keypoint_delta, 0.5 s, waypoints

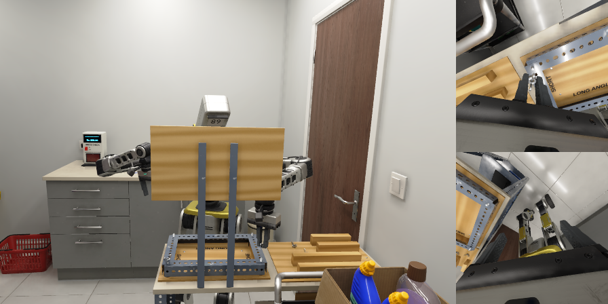R -323 437 1320, 18 98 7, -81 11 57, 110. L 139 513 1018, 0 100 0, -84 0 54, 15. Base. Camera 631, 0 17 98, 100 -3 0

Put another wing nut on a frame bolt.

R501500500 L497509497513500492488500508 B500500500
